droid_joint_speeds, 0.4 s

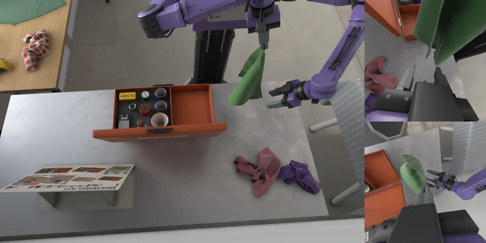R joints 110 18 111 100 -37 -118 -48, 403 51 451, 21 27 -94, 5 96 29, 2. L joints 122 39 44 92 -4 -75 -72, 499 130 228, -23 -53 -81, -91 41 -1, 50. Torso joints 838. Base. Camera 958 -258 1111, -40 2 -92, 7 100 -1

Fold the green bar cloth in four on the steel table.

[0.00, 0.00, 0.00, 0.00, 0.00, 0.00, 0.00, 1.00, 0.01, -0.02, 0.01, 0.04, -0.01, 0.05, 0.02, 0.46, 0.000, 0.000, 0.000, 0.000]
